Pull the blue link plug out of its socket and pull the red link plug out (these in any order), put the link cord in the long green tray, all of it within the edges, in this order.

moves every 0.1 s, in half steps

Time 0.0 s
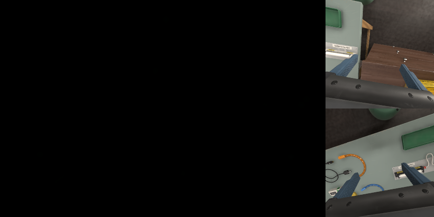C513 R490515367500600500423500564110e541480253 L375515475500600500423500564110e253480449

R500498497 L500496497
R496500505500504500500
R489504518500512500495
R480510537500522500500
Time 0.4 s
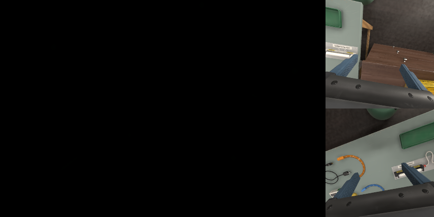C513 R489515369500600500426500567110e541479256 L375514475500600500423500564110e253480449

R474514552500530500491
R469516563500536500500e493484578
R467516567502536499496e489482580
R466516568503538500500e486484582
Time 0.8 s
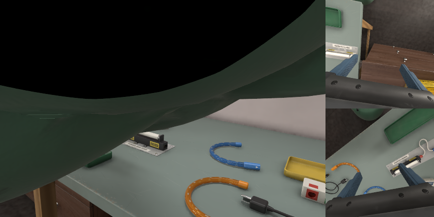C513 R483520384500600499446501584097e539475269 L375515475500600500423500564110e253479450

R466518568501538502497e485490584
R466516568500540500500e483490582
R466518568502540499496e480490584
R465518571502540499500e479492583
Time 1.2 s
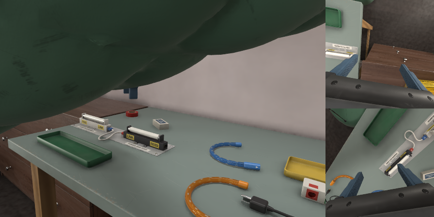C513 R477523396500600499469501595090e536472285 L375515475500600500423500564110e253480449

R465518571503538500496e476494582
R466516568503538500500e473496582
R466516568502540499496e471496581
R467518567500538500500e469500583
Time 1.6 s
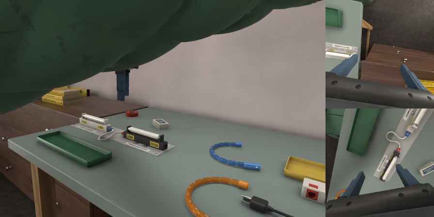C513 R469528413500600500501500600082e531470301 L375515475500600500423500564110e253479449

R467520567501538502497e467500579
R469524565503540500500
R469528563502540499496
R468534561502538499500
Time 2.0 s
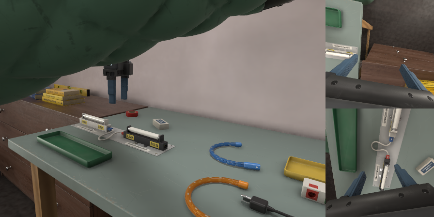C513 R462534428500600499529501596075e524469315 L375515475500600500423500564110e253480449

R468540558503538500496
R472542553501538502500
R477542549500536500500
R481536539502530499500e472514553
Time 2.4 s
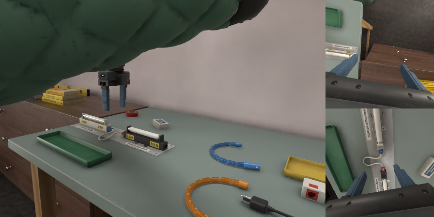C513 R457543439500600499553501585071e518471328 L375515475500600500423500564110e253479449

R486526525502520499500e479510538
R491512514503512500500
hold
hold
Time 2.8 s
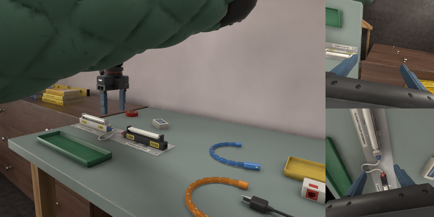C513 R455546442500600500559500581071e516472332 L375515475500600500423500564110e253479449

R500498497
R500498497500500500500
hold
R499494496
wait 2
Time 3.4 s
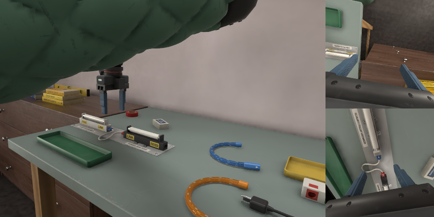C513 R455546442500600500559500581071e516472332 L375515475500600500423500564110e253479449

hold
R496512501500500500484
R491530504500500500464
R488548507
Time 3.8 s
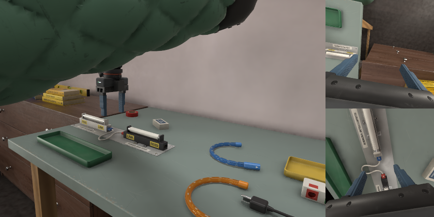C513 R454548442500600500559500581071e515473333 L375515475500600500423500564110e253479449

R487558510500500500467
R491558504
R497550500
R499540496
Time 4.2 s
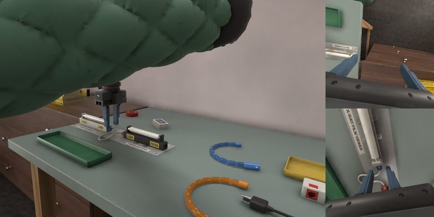C513 R452560444500600500559500581032e515480337 L375515475500600500423500564110e253479449

R499526496e497518512
R500512497
hold
hold
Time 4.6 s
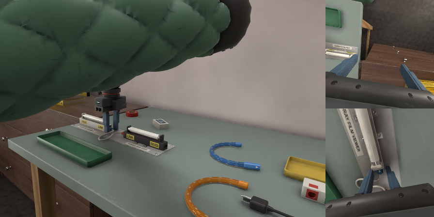C513 R452565444500600500559500581032e515481337 L375515475500600500423500564110e253479449

R500496497500500500468
hold
hold
R499496498
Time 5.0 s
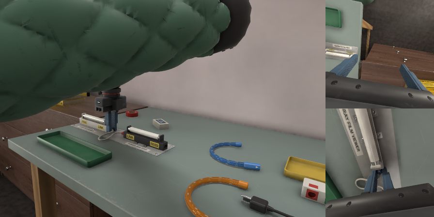C513 R453565444500600500559500581014e515481337 L375515475500600500423500564110e253479449

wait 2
R504496495
R510496490
R515496486
R518496484
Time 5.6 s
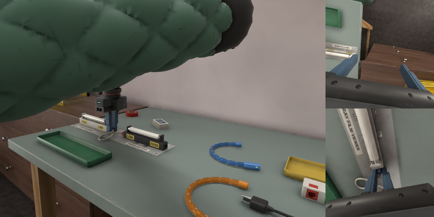C513 R453565444500600500559500581014e516481336 L375515475500600500423500564110e253479449

R518500484
R512502489500500500518
R505504494 L499498498
hold
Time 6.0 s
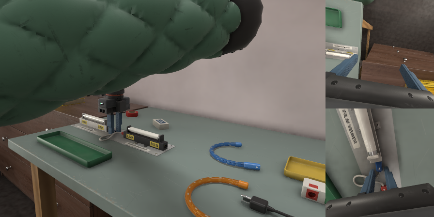C513 R456566441500600500559500581032e518481334 L375515475500600500423500564110e253479449

R500498497
hold
hold
hold
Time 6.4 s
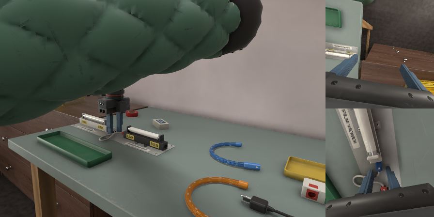C513 R456566441500600500559500581032e518481334 L375515475500600500423500564110e253479449

hold
R500478497
R504460495
R521454482
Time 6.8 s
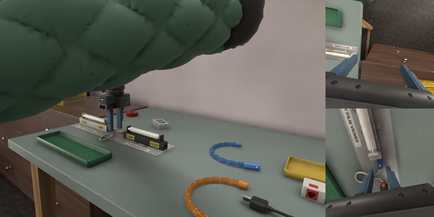C513 R457562441500600500559500581032e518480333 L375515475500600500423500564110e253479449

R541468467
R547496465e523504468
R535522474
R518532484
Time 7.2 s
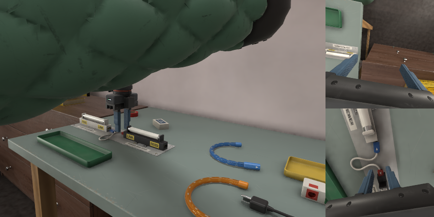C513 R465562435500600500559500581032e522479326 L375514475500600500423500564110e253479449

R507528492
R500514497
R500502497 L499496496
hold
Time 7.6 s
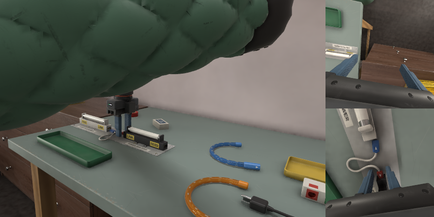C513 R465565435500600500559500581032e523481326 L375515475500600500423500564110e253479449

R500496497502500499468
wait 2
R500498497
L500496497
hold
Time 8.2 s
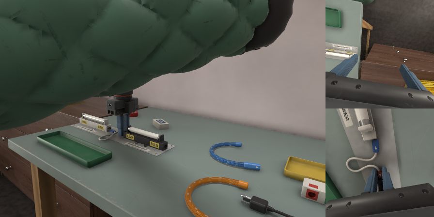C513 R465565435501600500559500581014e523481326 L375515475500600500423500564110e253479449

hold
R496498501
R492498503
R488498507
R484498509
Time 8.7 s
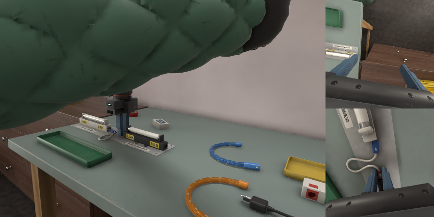C513 R464565436501600500559500580014e522481327 L375515475500600500423500564110e253479449

R483498507
R488498507
R494496502
hold
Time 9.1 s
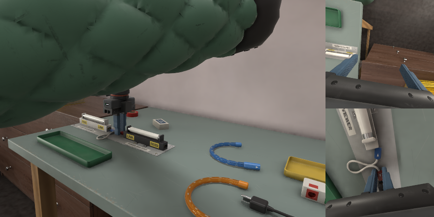C513 R462565437501600500559500581014e521481329 L375515475500600500423500564110e253479449

hold
hold
R498476494
R496454491
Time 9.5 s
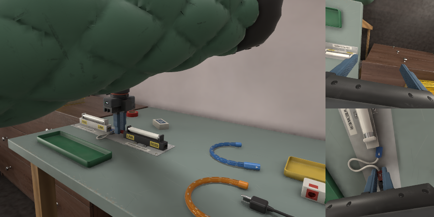C513 R462562437501600500559499581014e521480328 L375515475500600500423500564110e253479449

R493428488
R491414484e491466492
R490402480e490458487
R483406470498504501500e492460486
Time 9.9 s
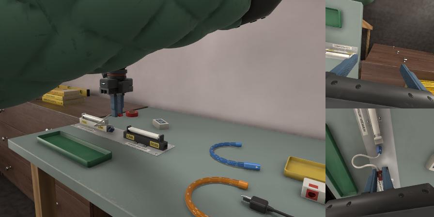C513 R460545434501600500559499580014e520472324 L375515475500600500423500564110e253480449

R472418451498510501500e496460478
R460438433500514500500e500464470
R450464415500518500500e503472468
R442486408498520501500e506478471
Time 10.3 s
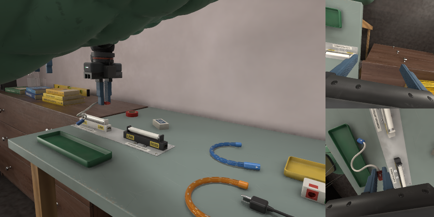C513 R451535420501600500568499574014e521463316 L375515475500600500423500564110e253480449

R441496404498522501500e504478472
R446500413500522500500
R457502432500516500500
R473502453498510501500
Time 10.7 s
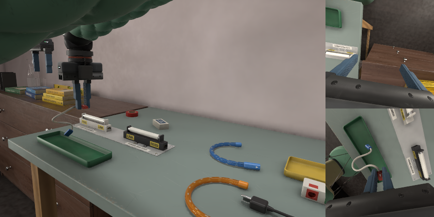C513 R440535404501600500577499564014e521458310 L375515475500600500423500564110e253479450

R487500475500506503500
hold
hold
hold
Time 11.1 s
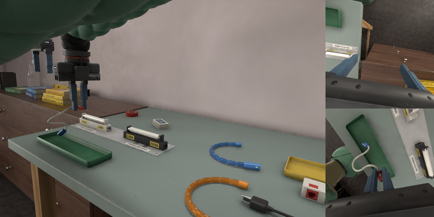C513 R439535402500600500578500562014e522458309 L375515475500600500423500564110e253479450

hold
hold
hold
hold
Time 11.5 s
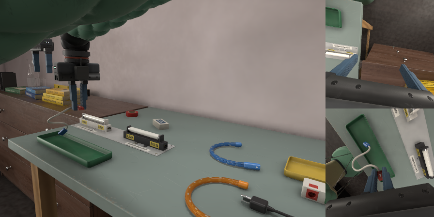C513 R439535402500600500578500563014e522458309 L375515475500600500423500564110e253479450

hold
hold
hold
R500516497500504500500
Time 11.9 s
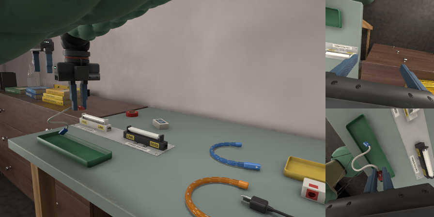C513 R439536402500600500578500562014e522458309 L375515475500600500423500564110e253479450

R500538497500506500500
R499556498500510500500e499522526
R500562497500514500500
R502550493502522499500
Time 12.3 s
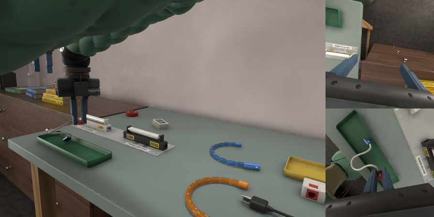C513 R439548402500600500583500555014e522461312 L375515475500600500423500564110e253479450

R508534491502530499500
R510518490500536500500
R513512488500538500500
R513510488500538500500e500498497
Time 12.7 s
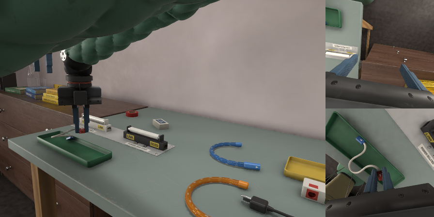C513 R442552400500600500595500533014e523461311 L375515475500600500423500564110e253479450

R512510489500540500500e499494498
R512508489500540500500
R512510489500538500500
R513510490502538499500
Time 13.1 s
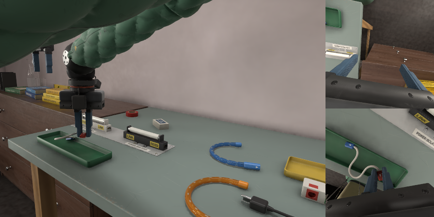C513 R444555399500600500600500505014e523459309 L375515475500600500423500564110e253479450

R513510490502538499500
R513512488500538500500
R515514486500536500500e500500497
R515518486500536500500e500500497
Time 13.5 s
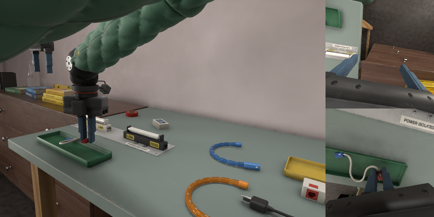C513 R447558397500600500598500478014e523459307 L375515475500600500423500564110e253479450

R513516488500534500500e502502499
R513518488500532500500
R512518489500528500500
R508522491500518500500
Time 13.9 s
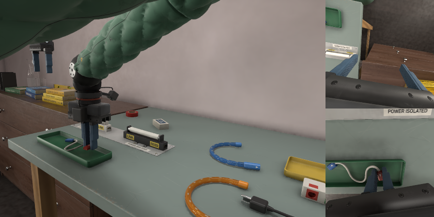C513 R449562395500600500590500457014e524458305 L375515475500600500423500564110e253480450

R505524494
R502514496
R500504497
hold
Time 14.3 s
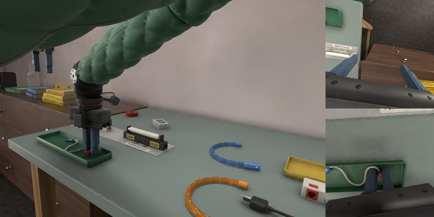C513 R450565394500600500590500456014e524460306 L375515475500600500423500564110e253480450

hold
hold
R502496499500500500516
hold
hold
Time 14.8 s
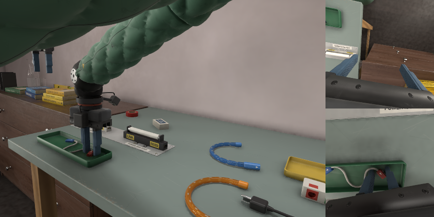C513 R450565394500600499590499456030e524460306 L375515475500600500423500564110e253480450

hold
R500494497
R500478497
R499458498502500499516
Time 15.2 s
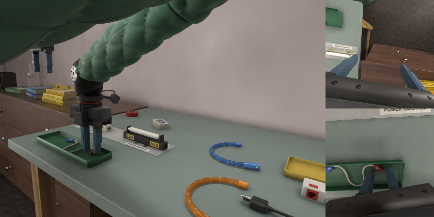C513 R450563394500600500590500456040e524459305 L375515475500600500423500564110e253480450

R499432498e494474485
R499412496500500500517e491466477
R500400497e491466474
R500400497500500500507e491470477
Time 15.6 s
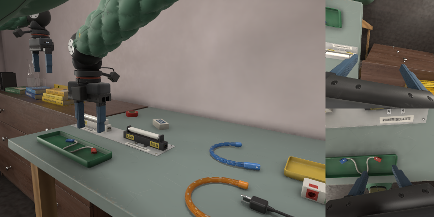C513 R450545394501600500590499456070e522452299 L375515475500600500423500564110e253480449

R500418497e493476483
R500444497e495486494
R499472498e498498504
Re499502508
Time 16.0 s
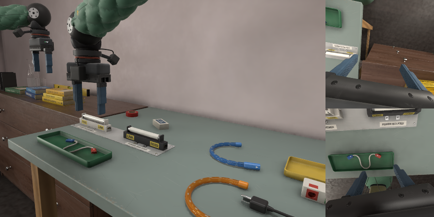C513 R450535394501600500590499456070e521447295 L375515475500600500423500564110e253479450

hold
hold
hold
hold
